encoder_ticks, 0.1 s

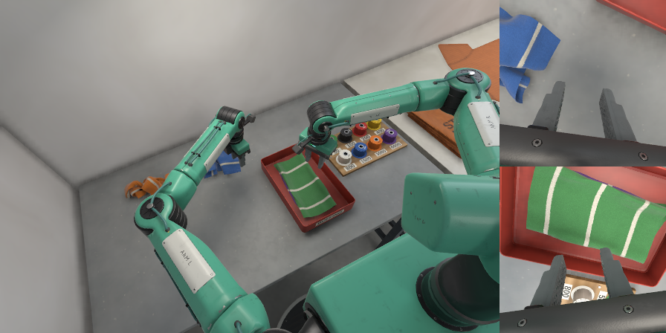R joints 91 38 -96 110 -91 85 -43, 537 -140 190, 0 -1 -100, 91 42 0, 39. L joints 81 19 -86 71 81 -88 -25, 700 82 153, 1 0 -100, -97 -22 -1, 39. Torso joints 693. Base. Camera 87 242 957, 56 -18 -80, -42 -90 -9
3086,2482,951,3298,1008,3011,1555,39,2971,2265,1074,2859,2971,1043,1764,39,693,0,0,2048

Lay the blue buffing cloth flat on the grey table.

3084,2475,953,3278,1006,3009,1434,39,2963,2260,1080,2838,2964,1045,1842,39,693,0,0,2048
